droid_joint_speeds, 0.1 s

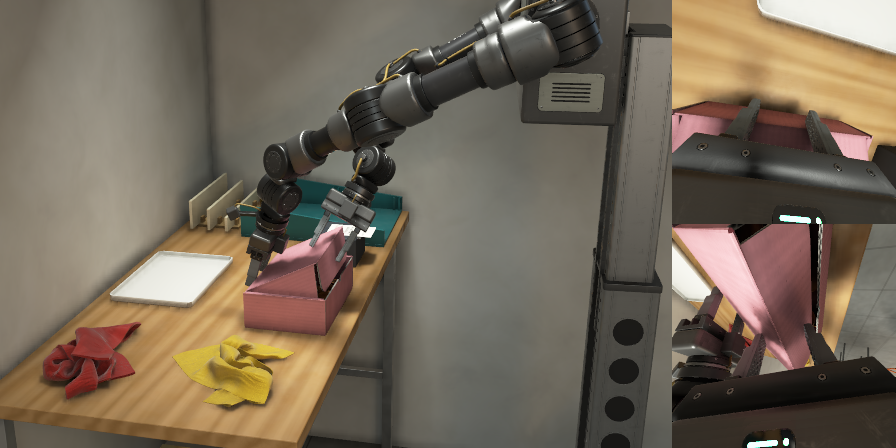R joints 61 5 -102 83 -31 -42 52, 521 86 139, 44 39 -81, -89 8 -45, 55. L joints 65 -3 -111 26 -41 1 -59, 678 92 75, 30 -12 -95, -11 -99 10, 65. Torso joints 945. Base. Camera 208 1891 828, 15 -93 -33, -99 -16 0

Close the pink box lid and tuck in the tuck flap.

[-0.02, -0.07, -0.32, -0.04, 0.40, -0.16, -0.10, 0.51, -0.01, 0.00, 0.00, -0.01, 0.01, 0.01, -0.01, 0.41, 0.002, 0.000, 0.000, 0.00]
